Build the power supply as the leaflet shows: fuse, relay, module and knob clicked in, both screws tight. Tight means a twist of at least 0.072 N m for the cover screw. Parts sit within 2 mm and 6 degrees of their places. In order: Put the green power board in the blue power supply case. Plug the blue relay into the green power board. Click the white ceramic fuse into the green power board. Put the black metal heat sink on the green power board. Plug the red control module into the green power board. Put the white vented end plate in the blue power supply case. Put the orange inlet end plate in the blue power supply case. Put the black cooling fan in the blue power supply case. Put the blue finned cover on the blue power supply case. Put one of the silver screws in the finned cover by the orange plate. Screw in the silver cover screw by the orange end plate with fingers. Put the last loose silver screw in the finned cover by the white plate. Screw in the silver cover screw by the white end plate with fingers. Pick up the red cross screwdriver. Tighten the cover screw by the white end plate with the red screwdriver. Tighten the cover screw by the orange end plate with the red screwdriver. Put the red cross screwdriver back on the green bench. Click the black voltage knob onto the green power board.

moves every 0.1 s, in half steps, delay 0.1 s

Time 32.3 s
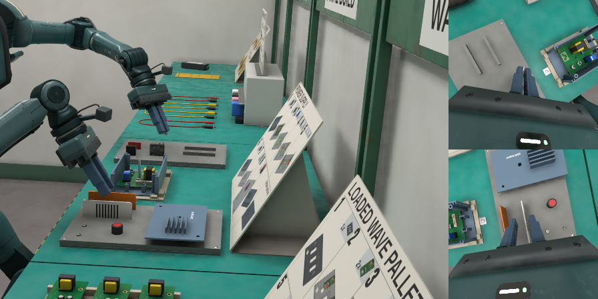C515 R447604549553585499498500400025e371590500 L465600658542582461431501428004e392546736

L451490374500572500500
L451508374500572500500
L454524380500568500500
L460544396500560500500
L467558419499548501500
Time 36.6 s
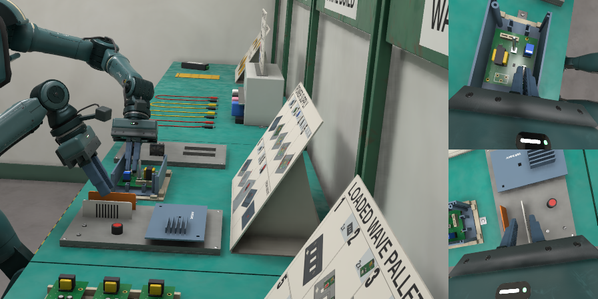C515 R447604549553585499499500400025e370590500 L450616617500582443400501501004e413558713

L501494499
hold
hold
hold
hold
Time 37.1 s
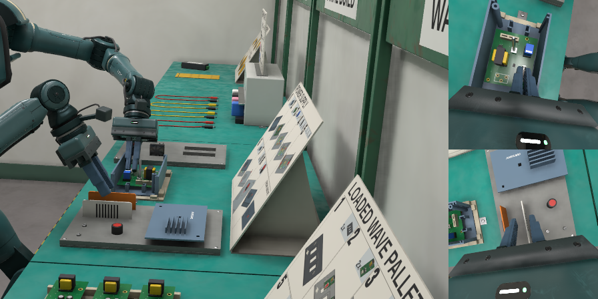C515 R447604549553585499499500400025e370590500 L450616617500583444400501501004e413557712

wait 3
L500502500
L500506500500500500515
L500506500500500500508
hold
hold
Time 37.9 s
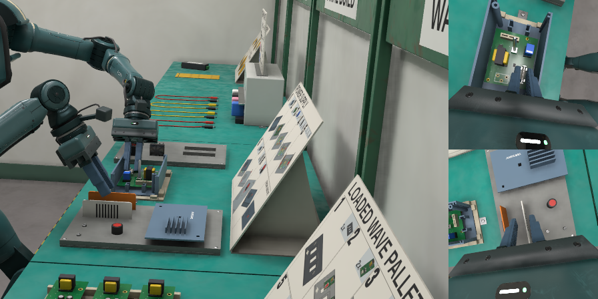C515 R447604549553585499499500400025e370590500 L450616617500582443400501501012e413558712

hold
hold
L500478500
L500452506500496500500
L499428525501476499500
L495422548503454500523
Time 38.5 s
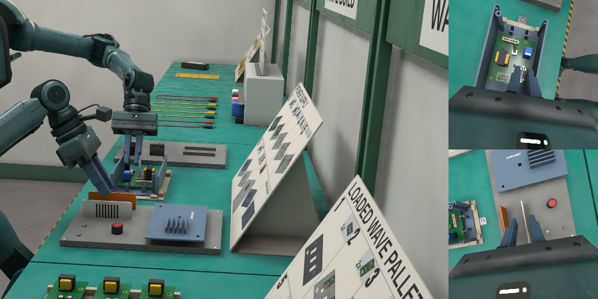C515 R447604549553585499499500400025e370590500 L450608619504583444400501494012e412553716

L492438566501436501500
L492462572501428501500
L492482575501426501500
L492490575501426501500e455484543
L492500575501426501500
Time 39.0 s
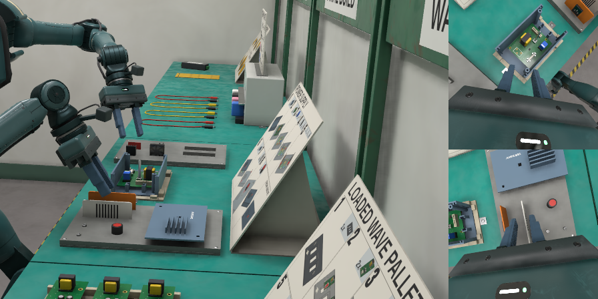C515 R447604549553585499499500400025e370590500 L448598638536583458422502437035e400546730

L495504575500424503500
L495512575501424504500
L495520575501426504500
L494530570501430501500
L494538562501438501500
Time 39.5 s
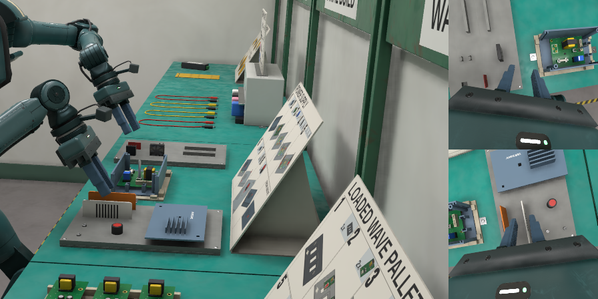C515 R447604549553585499499500400025e370590500 L446601655552584485472501404035e394548734

L495538542500456503500e500516497
L498534521500476503500e504508496
L500520508500490500500
hold
hold
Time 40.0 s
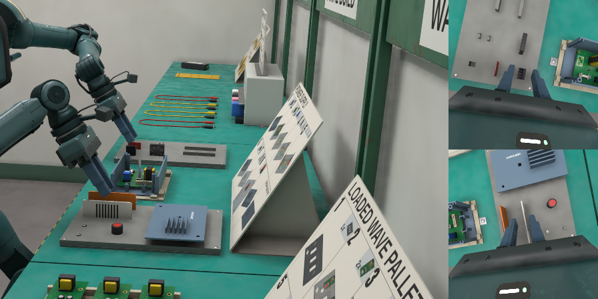C515 R447604549553585499499500400025e370590500 L445608663554584500499501400035e393551734

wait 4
L500510500500500500490
L499520499
L499526499
L500524500
L500518500
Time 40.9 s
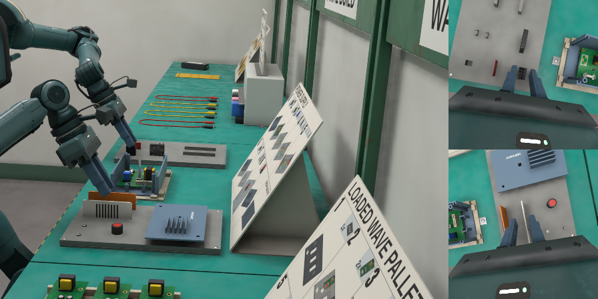C515 R447604549553585499499500400025e370590500 L445612663554584500499501400025e394553734

L500512500
hold
hold
hold
L500500500500500500474
hold
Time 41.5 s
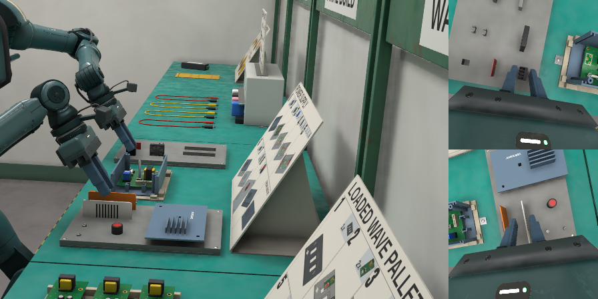C515 R447604549553585499499500400025e370590500 L445614663554584500499501400025e394554733

hold
hold
hold
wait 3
L502478496
L506456483
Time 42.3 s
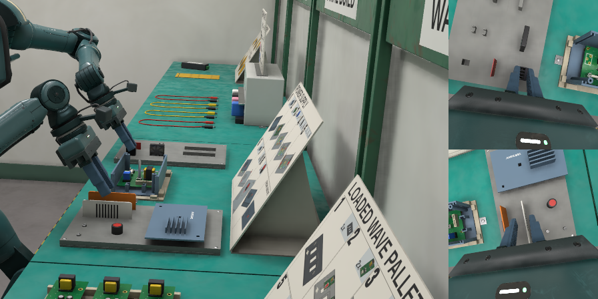C515 R447604549553585499499500400025e370590500 L444614663554584501499501400015e394554733

L523448444
L539456406e590494421
L548474381e603500390
L550492374e591508383
L546508378e571518385
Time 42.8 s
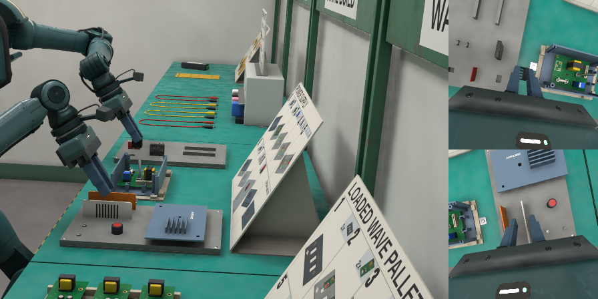C515 R447604549553585499498500400025e371590500 L452604646553585501499501400015e409552719

L541518393e550518398
L528524426e529516428
L516524461
L506516486
hold
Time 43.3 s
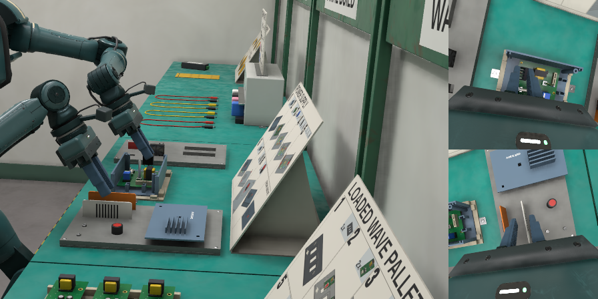C515 R447604549553585499499500400025e371590500 L461608623554584501499501400015e422556697

hold
hold
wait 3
L500508500
L500516500
L500518500
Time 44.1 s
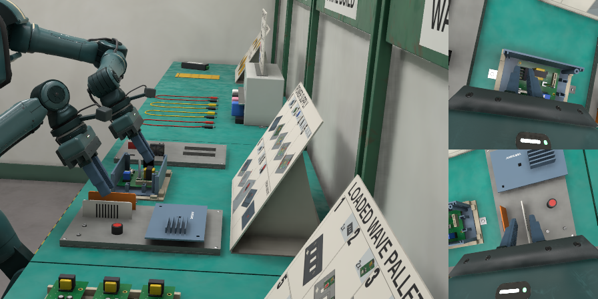C515 R447604549553585499499500400025e371590500 L461610623554584500499501400015e422557696

L500514500
L500514500
L500514500
hold
hold
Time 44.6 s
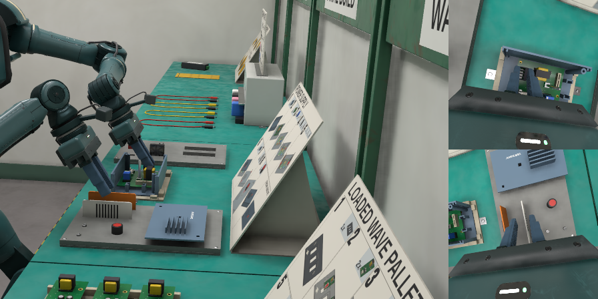C515 R447604549553585499499500400025e371590500 L462614623554584500499501400015e421559696

hold
hold
L499502499500500500514
L499500499500500500506
L500500500
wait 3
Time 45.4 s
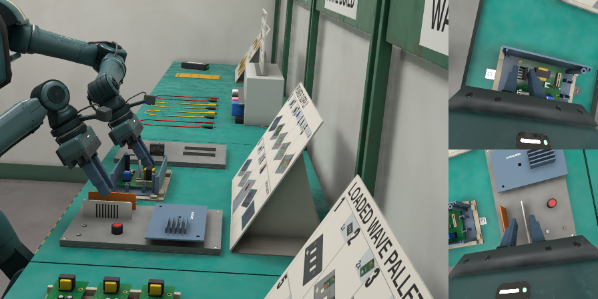C515 R447604549553585499499500400025e371590500 L461614623554584500499501400021e421559696

L500476503
L497456511
L486454553
L475468601500500500503
L468480629e436476623
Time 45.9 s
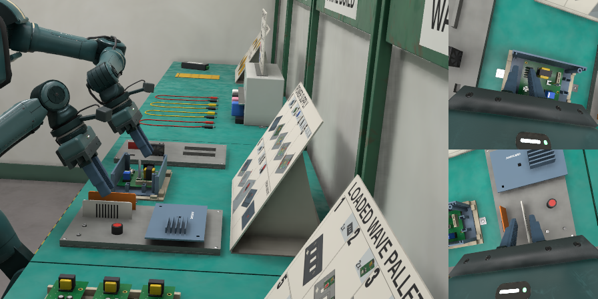C515 R447604549553585500499500400025e370590500 L459606630554584500499501400021e420556701

L464492633e419476622
L464500633501500501500e403474620
L465506631
L468512623
L470518610
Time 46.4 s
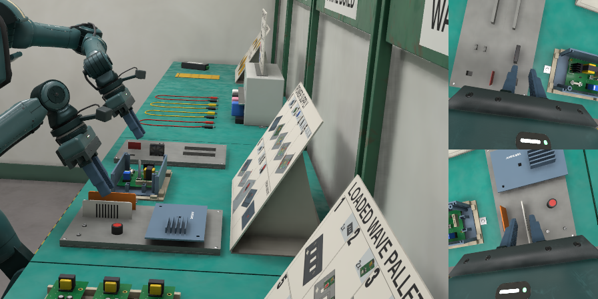C515 R447604549553585500499500400025e370590500 L449605667554584500499501400024e391549736

L481522577
L488520543
L496514517
hold
hold
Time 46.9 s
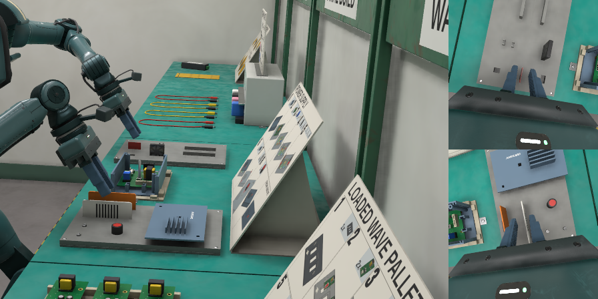C515 R447604549553585499499500400025e370590500 L446609678554584500499501400024e379548742

hold
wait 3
L500510500500500500490
L500520500
L499524499
L500522500
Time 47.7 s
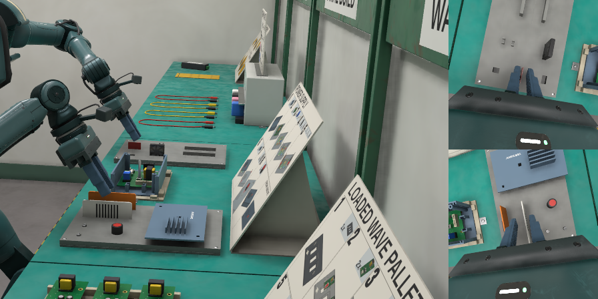C515 R447604549553585499499500400025e370590500 L446612678553585500499501400014e380549742

L500518500
L500512500
L500506500
hold
hold
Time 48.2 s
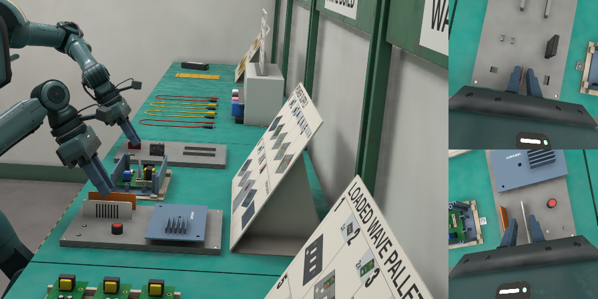C515 R447604549553585499499500400025e370590500 L446615678554584501499501400014e380550741

L500500500500500500486
hold
hold
hold
hold
hold
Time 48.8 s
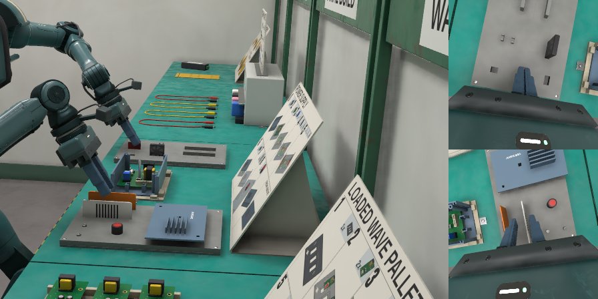C515 R447604549553585499499500400025e370590500 L446615678554584501499501400001e380550741

hold
hold
L500478497
L502454490
L508432461e535484485
L513424431e570482467
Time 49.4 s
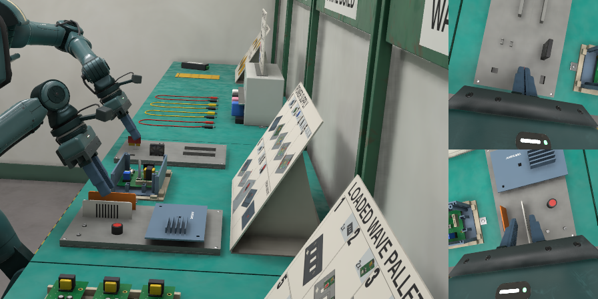C515 R447604549553585499499500400025e370590500 L446609677554584500499501400001e380549741

L520430403
L521444389
L523458382
L523466379e602492395
L525474375e591492386
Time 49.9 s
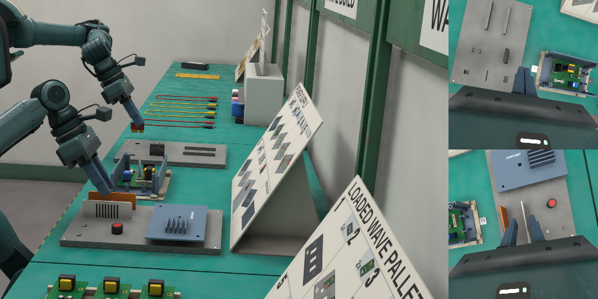C515 R447604549553585499498500400025e371590500 L452594650553585500499501400001e404547726

L523482374e577494382
L523492374e563498379
L523502374
L523516374
L521532384
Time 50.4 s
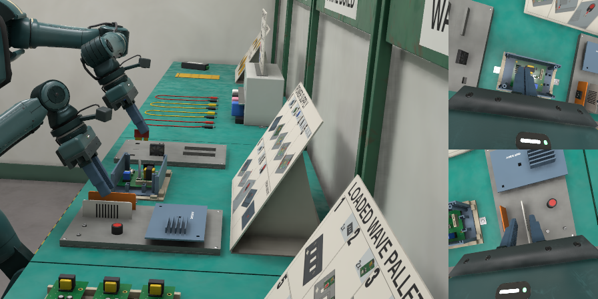C515 R447604549553585499498500400025e370590500 L459591617553585501499501400001e424546695

L516560416
L511580450
L505572479
L502548493
L500522500
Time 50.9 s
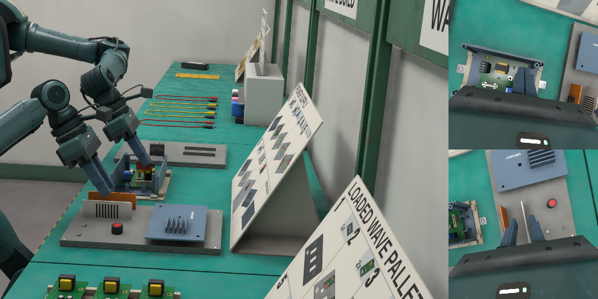C515 R447604549553585499499500400025e370590500 L462606601554584501499502400001e427554675

L500510503
hold
hold
hold
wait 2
L500506500
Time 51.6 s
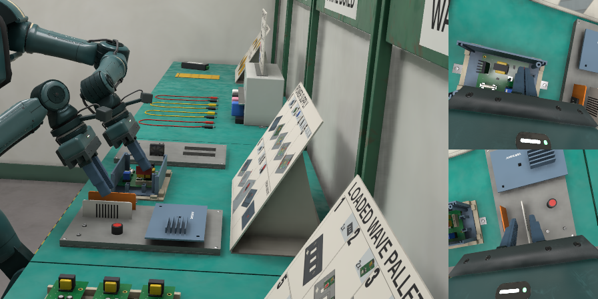C515 R447604549553585499499500400025e370590500 L462608601554584500499501400001e426556675

L501512501
L501516501
L500516500
L499516499
L499516499
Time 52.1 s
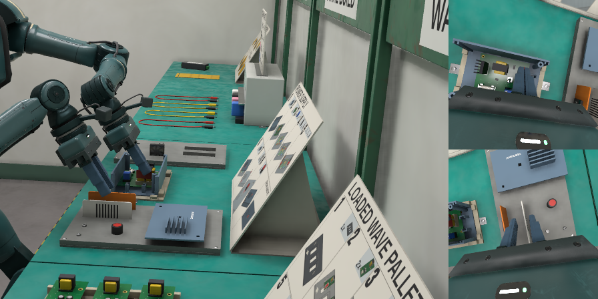C515 R447604549553585499499500400025e370590500 L462611601554584501499501400001e426557675

L500518500
L500520500
hold
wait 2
L500508500
L500502500
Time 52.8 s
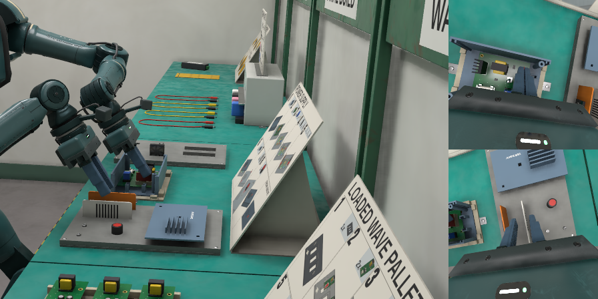C515 R447604549553585499499500400025e370590500 L462612601555584501499501400001e426558675

L500498500
L500496500
L500494500
hold
hold
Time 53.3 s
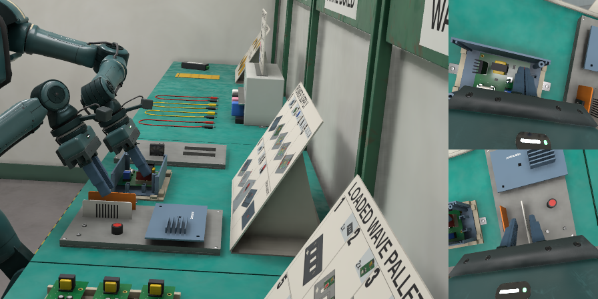C515 R447604549553585499499500400025e370590500 L462612601554584501499501400001e426557675

hold
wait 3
L500504500
L500506500500500500514
L500504500500500500511
hold
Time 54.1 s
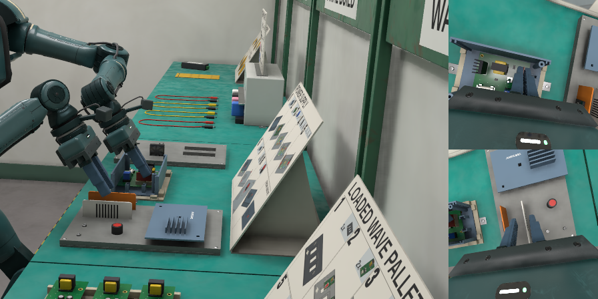C515 R447604549553585499499500400025e370590500 L462612601554584501499501400008e426558675

hold
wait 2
R501510499500502500490 L500480500
R502520496499502499500 L498458504500504500500
R500534497 L499434525500518500500e505454547
R501538499 L500424554500536500540e497446589
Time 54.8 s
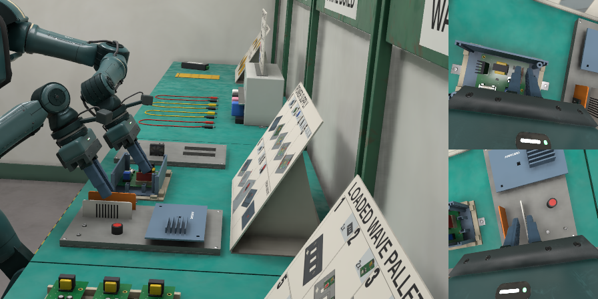C515 R448607548554584499498500400015e368591500 L462607602554584499497501400011e427553679

R501530501 L502432577499552499540
R500516500 L500452586499562499540
L498472593500568497539
R500502500500500500485 L498482593499568499500
L500492595500568500500
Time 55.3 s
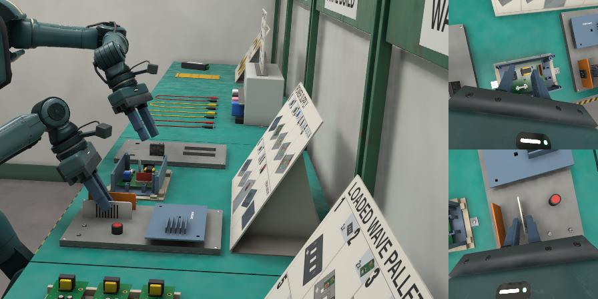C515 R448612548554584499498500400015e367592500 L462594620549584476454501411039e419546707

L501496594500568500500
L502504592499566499500
L502510592499564499500
L501518591499564499500
L501526588499566499500
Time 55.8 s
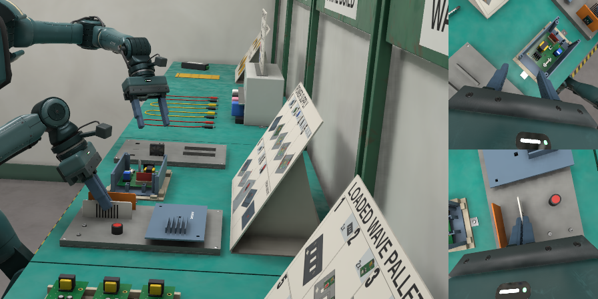C515 R448612548554584499498500400002e367592500 L461593645527583452412501452060e400546730

L500542581497562500500
L499554571497554500500
L499554547500536500500
L499542523501518499500e507508493
L498524504
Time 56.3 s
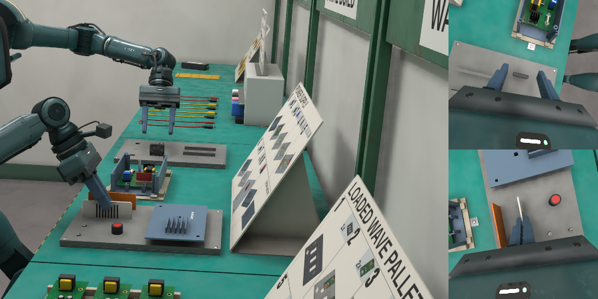C515 R448612548554584498498500400002e367592500 L461605665500582443400500500060e396551732

hold
L500502500500500500500
hold
hold
R499478501
